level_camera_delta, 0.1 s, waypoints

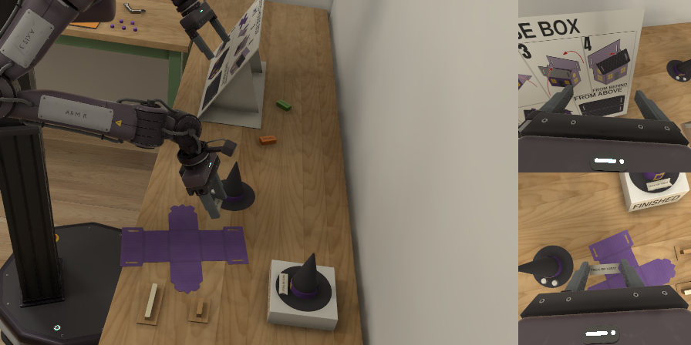R 22 866 937, 44 89 -8, -18 0 -98, 56. L -18 760 1485, 67 71 -23, -33 0 -94, 110. Base. Camera 965, 8 63 77, 99 -13 0

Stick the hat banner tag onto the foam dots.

R489515550500504499497 L500500500500501500500 B499500500
